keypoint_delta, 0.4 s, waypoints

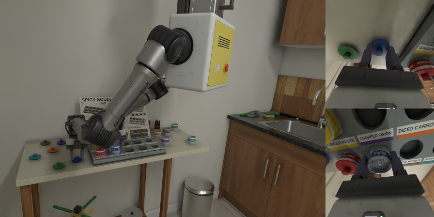R -216 481 1016, 0 100 0, 89 0 47, 52. L -390 507 943, 0 100 0, 88 0 47, 36. Base. Camera 537, 2 24 97, 100 -8 0

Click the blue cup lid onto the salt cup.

R499512500492501496510500506 L498509499477500489527500515 B500500500
